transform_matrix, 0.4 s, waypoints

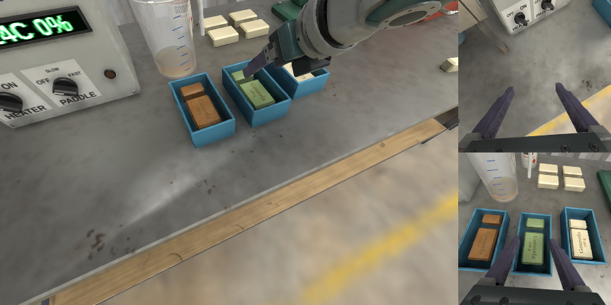R 424 -221 102, 67 0 -74, 0 -100 0, 57. L 351 316 159, 38 -17 -91, -44 -90 -1, 80. Camera 162 -28 315, 47 -21 -86, -42 -91 0
right matrix: 0.742 0.001 0.671 0.424 -0.002 -1.000 0.003 -0.221 0.671 -0.004 -0.742 0.102; gripper: 0.057
left matrix: 0.817 -0.438 0.375 0.351 -0.401 -0.899 -0.175 0.316 0.414 -0.008 -0.910 0.159; gripper: 0.080

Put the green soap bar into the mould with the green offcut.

right matrix: 0.743 0.002 0.669 0.389 -0.001 -1.000 0.004 -0.222 0.669 -0.004 -0.743 0.143; gripper: 0.080
left matrix: 0.817 -0.438 0.375 0.352 -0.402 -0.899 -0.174 0.317 0.413 -0.008 -0.911 0.159
